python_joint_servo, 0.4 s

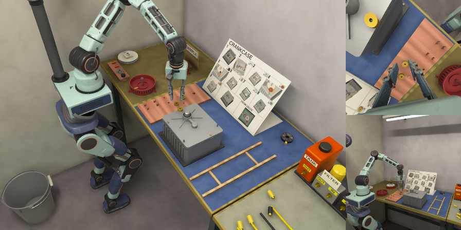R joints -16 45 -76 113 50 63 47, 366 -281 90, 0 -2 -100, -78 62 -1, 35. Torso joints 333. Base. Camera -249 -1235 1061, 38 61 -70, 85 -53 0
arm.servo_j([-0.284, 0.792, -1.318, 1.977, 0.873, 1.092, 0.825])
arm.gripper.move(0.035)
torso.move(0.333)
base.move(0.000, 0.000, 0.000)

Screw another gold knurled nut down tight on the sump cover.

arm.servo_j([-0.289, 0.780, -1.241, 2.012, 0.883, 1.012, 0.669])
